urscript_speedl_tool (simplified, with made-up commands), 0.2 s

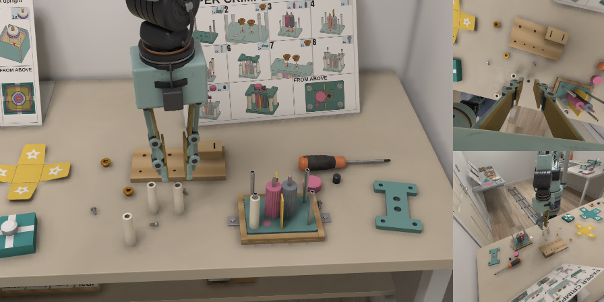R -97 747 870, 0 100 0, 98 0 18, 31. Base. Camera 869, 0 63 77, 100 0 0

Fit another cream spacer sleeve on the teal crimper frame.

speedl(in_tool([-0.002, 0.000, 0.038, 0.01, -0.04, -0.01]), a=5)
rq_move(210)
set_base([0.000, 0.000, 0.00])
